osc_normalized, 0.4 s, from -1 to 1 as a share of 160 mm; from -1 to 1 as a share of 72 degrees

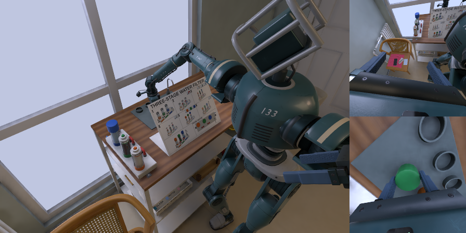R 212 -676 39, 0 1 -100, -15 -99 -1, 61. L 261 248 515, 42 -68 -60, -90 -22 -38, 110. Base. Camera 602 356 882, -36 -68 -64, -87 50 -4

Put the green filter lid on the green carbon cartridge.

[0.001, 0.001, 0.040, 0.000, 0.000, 0.000, 0.02, 0.000, 0.000, 0.000, 0.000, 0.000, 0.000, -1.00, 0.000, 0.000, 0.000]
